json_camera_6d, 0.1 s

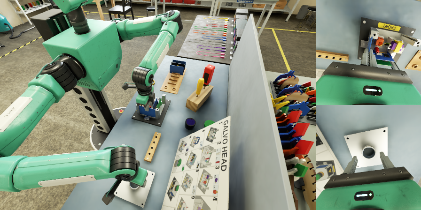R -91 297 565, 3 65 76, -94 -23 24, 70. L -57 17 760, 3 66 75, 33 -72 61, 2. Base. Camera 666, -3 -66 -75
{"right": {"position": [-0.091, 0.297, 0.565], "rotation": [-0.336, 0.722, -0.605, -0.941, -0.234, 0.244], "gripper": 0.070}, "left": {"position": [-0.057, 0.017, 0.760], "rotation": [-0.943, -0.229, 0.243, 0.332, -0.717, 0.613], "gripper": 0.002}, "base": [0.000, 0.000, 0.000]}

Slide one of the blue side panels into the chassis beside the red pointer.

{"right": {"position": [-0.091, 0.298, 0.565], "rotation": [-0.336, 0.722, -0.605, -0.941, -0.234, 0.243], "gripper": 0.070}, "left": {"position": [-0.057, 0.018, 0.761], "rotation": [-0.943, -0.228, 0.243, 0.332, -0.717, 0.613], "gripper": 0.012}, "base": [0.000, 0.000, 0.000]}
